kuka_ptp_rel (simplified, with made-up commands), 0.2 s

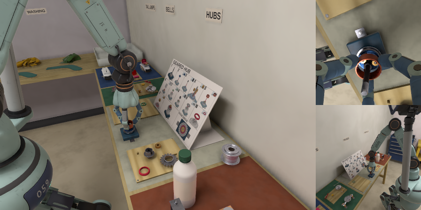R joints -32 18 127 -3 27 66, 283 214 57, -7 5 -100, 85 -52 -8, 33, tips 0 -24 146, 22 12 146, -21 12 147. Torso joints 146. Base. Camera 426 -438 490, -3 87 -48, 100 0 -6

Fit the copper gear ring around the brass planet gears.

PTP_REL {A1 -1.78, A2 0.05, A3 0.77, A4 -7.05, A5 -1.21, A6 8.13}
GRIP(17.3)
